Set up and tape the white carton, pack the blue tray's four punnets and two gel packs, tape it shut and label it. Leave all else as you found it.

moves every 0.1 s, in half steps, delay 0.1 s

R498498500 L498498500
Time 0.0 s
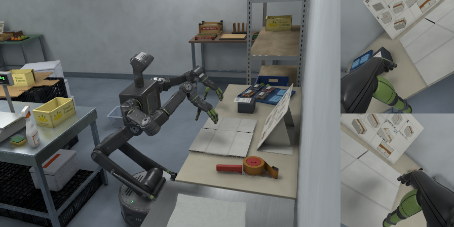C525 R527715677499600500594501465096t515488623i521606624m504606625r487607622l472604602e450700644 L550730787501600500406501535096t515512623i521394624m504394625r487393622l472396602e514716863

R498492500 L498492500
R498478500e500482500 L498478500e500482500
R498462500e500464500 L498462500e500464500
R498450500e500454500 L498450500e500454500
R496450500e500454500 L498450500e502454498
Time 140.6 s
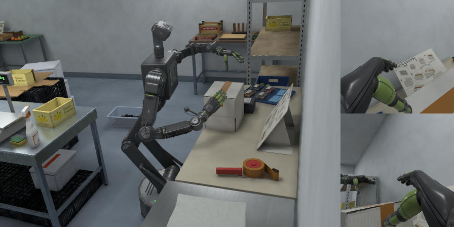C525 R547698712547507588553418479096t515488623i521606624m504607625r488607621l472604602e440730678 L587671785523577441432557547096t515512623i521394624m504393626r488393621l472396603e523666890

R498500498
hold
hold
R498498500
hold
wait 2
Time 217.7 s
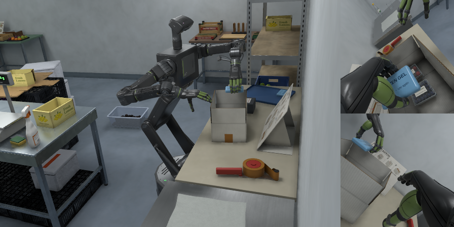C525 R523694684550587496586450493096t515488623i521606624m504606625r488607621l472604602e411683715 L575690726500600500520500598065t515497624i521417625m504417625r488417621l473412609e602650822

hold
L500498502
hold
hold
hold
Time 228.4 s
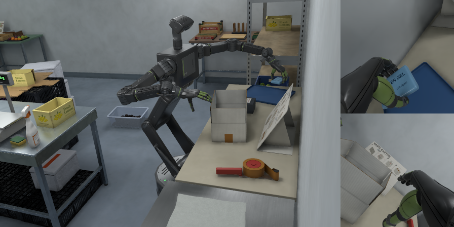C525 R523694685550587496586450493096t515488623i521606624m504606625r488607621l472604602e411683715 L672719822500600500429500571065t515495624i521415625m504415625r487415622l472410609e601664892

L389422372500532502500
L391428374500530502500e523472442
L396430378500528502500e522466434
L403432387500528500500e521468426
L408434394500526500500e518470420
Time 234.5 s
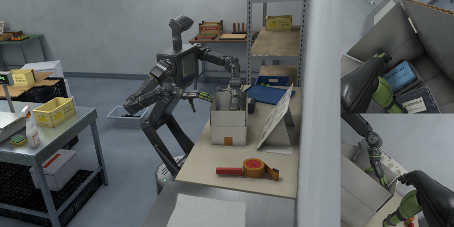C525 R525695685552585497585448498096t515488623i521606624m504606625r488607621l472604602e418699716 L570727700501600500521500598096t515536606i521371607m504369608r487369604l469375583e585673798

R537510511491478491500 L500356504e500420498
R543510511489476491500 L500332504e491408495
R549508514489476493500 L506344513498500502500e496422503
R557504515486474498500 L526414537488500503500e537466543
R563504516484472502500e556482450 L545480562479500506500e573508581
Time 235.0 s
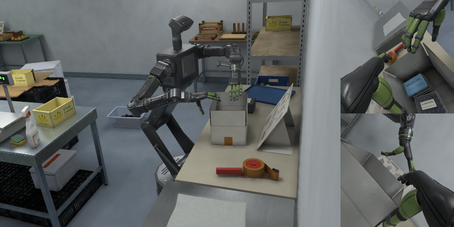C525 R537699688558581502579443521096t515488623i521606624m504606625r488607621l472604602e425699710 L571688701500600498521502598096t515536606i521371607m504369608r487369604l469375583e586652799

R567500514483472506500e572492452 L555504575477498507500
R569496514483472510500e590508459 L557504581475498507500
R567494514482472514500e607512463 L560506588471500507500
R569492514484472518500t499505502e617504466 L567506597467500508500
R571490513483472524500 L577506610463500510500
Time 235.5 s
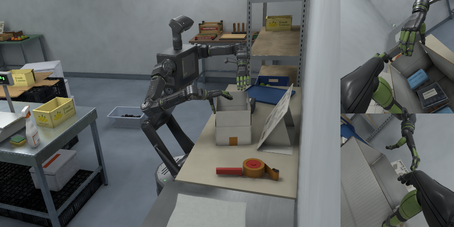C525 R554700690549587503575456550096t516484622i521606624m504606625r488607621l472604602e447697697 L586689721495596473519528594096t515536606i521371607m504369608r487369604l469375583e605657827

R571488513483474526500t499506502 L586506621459500509500
R565486512485476526500t499507502 L589508628457500509500
R559486511487476527500t499507502 L593508630454498511500
R553488509487478527500t499507502 L591510626456498511500
R549490508487480525500t499507502e598450504 L590510622457500509500
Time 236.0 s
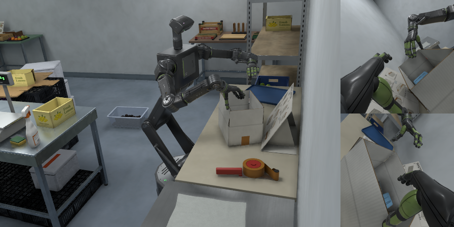C525 R571698692524597500568483572096t516486622i521606624m504606625r488607621l472604602e479690692 L609690753489577437514564576096t515536606i521371607m504369608r487369604l469375583e607680870

R546490506489480523500e588444509 L583508613459500509500
R542492505491482521500t498507502e585450516 L578508602463500510500
R538494505493484521500 L571508591467500508500e457570509
R534496504494486519500 L563508580469500506500e460576485
R532498502494488517500t495505501 L554510573473500507500e467566474
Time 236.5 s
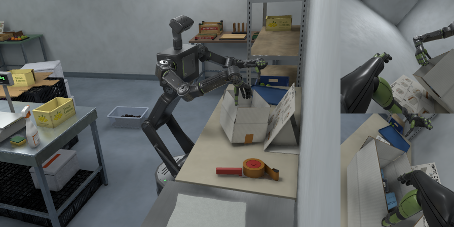C525 R581697693502600493556504583096t518489623i521606624m504606625r488607621l472604602e503677695 L630691780486550415509586549096t515536606i521371607m504369608r487369604l469375583e593701886

R528500501496488514500t494504500 L545508560477500505500e478548469
R516500500497492508500t492503500 L526506535485500504500e489526476
hold
Rt491502500
Rt491502499 L497498496
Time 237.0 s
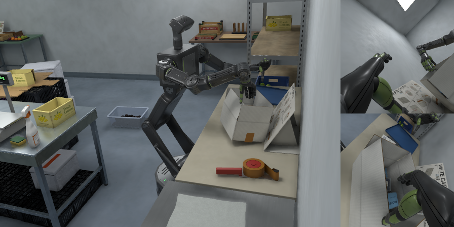C525 R586696694493599489550513586096t518491624i521606624m504606625r488607621l472604602e515668701 L638692791485537409506593537096t515536606i521371607m504369608r487369604l469375583e588711882

Rt491501499
Rt498495499
Rt505501501i501503499m500502500
Rt535529501i502515493m500512498r499504499l500501499
Rt554561487i503524486m500527493r498514495l497504497
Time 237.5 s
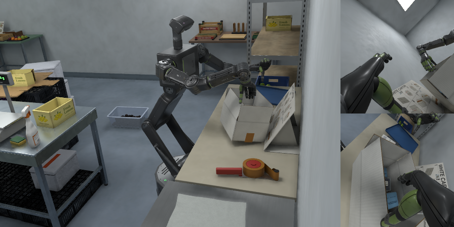C525 R586696694493599489550513586096t522487623i521608623m504607625r488607621l472604602e515668701 L638692791485537409506593537096t515536606i521371607m504369608r487369604l469375583e588711881

Rt548587467i504528479m500534486r497523489l493512491
Rt509591453i504524479m500527485r496526484l489518485
Rt482563463i503515485m500515489l491516485
Rt477532481m500510491r498510492
Rt487511495m500507493r499509491
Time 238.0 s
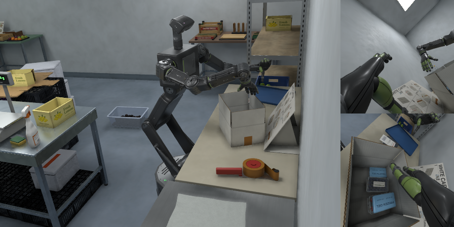C525 R586696694494599489549512586031t565597578i526640601m504647609r483638605l462621588e515669701 L638692791485537409506593537096t515536606i521371607m504369608r487369604l469375583e588711881

Rt494504498m500505495l499502497
Rt497501500 B499497501
Rt498501500r500501499l499500499 B498488503
B496477506
Rl500500499 B495467510
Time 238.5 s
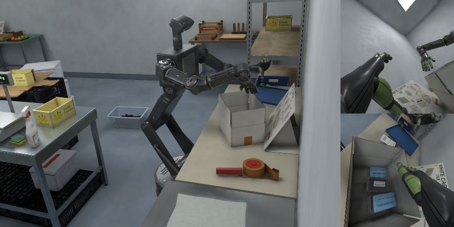C525 R585696693494599489549513586028t555604575i526640601m504653602r482645597l461620588e514669700 L637692790485537408506593537096t515536606i521371607m504369608r487369604l469375583e586711880

Rl500501499 B493458512
R494498497t501500500l500501499 B492451514
B491445516
B491439518
Rt497501500 B490436519
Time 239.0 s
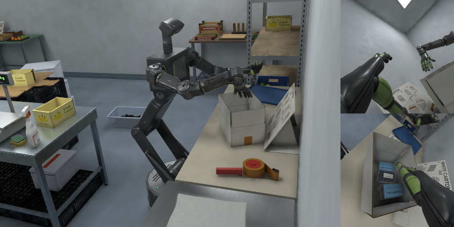C525 R573696678495599489544512589028t557603575i526640601m504653602r482645598l461620589e503669683 L619692778490537408504593537096t515536606i521371607m504369608r487369604l469375583e567711867

B490436519
B490437518
Rt502499500 B491439517
Rt502499500 B492444516
B492451515
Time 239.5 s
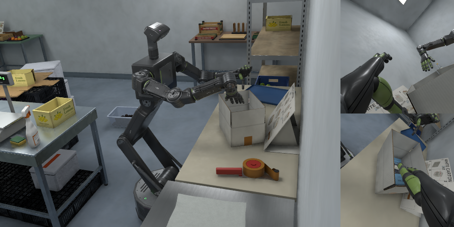C525 R559696658496599489538512592028t555604575i526640601m504653602r482645598l461620589e489669659 L598692761496538407502593538096t515536606i521371607m504369608r487369604l469375583e539711847

B493459513
B495467510
Ri500503496 B496476506
B498486504
hold
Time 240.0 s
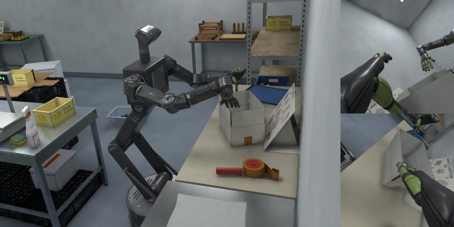C525 R552697646496599489535512593028t556604575i526640601m504653602r482645598l461620589e481669643 L587692751500538407500593538096t515536606i521371607m504369608r487369604l469375583e524711833

hold
hold
hold
hold
hold
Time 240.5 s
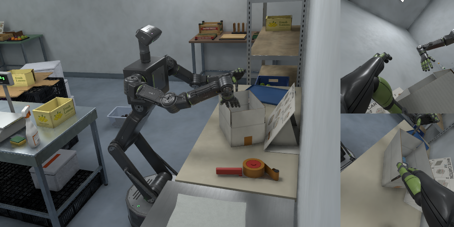C525 R553696647496599489534512593028t556604575i526640601m504653602r482645598l461620589e481669642 L587692752500537407500593537096t515536606i521371607m504369608r487369604l469375583e523711832

hold
hold
hold
B501498502
B505490510
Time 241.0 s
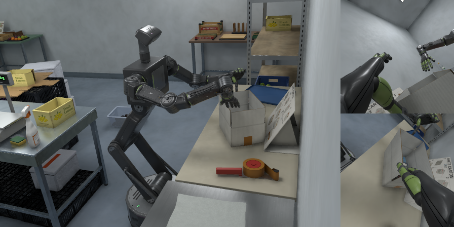C525 R552696647496599489534512593028t556604575i526640601m504653602r482645598l461620589e481669642 L587692752500537407500593537096t515536606i521371607m504369608r487369604l469375583e523711832

B511478521
B518466533
B523456541
B526450548
B528447551
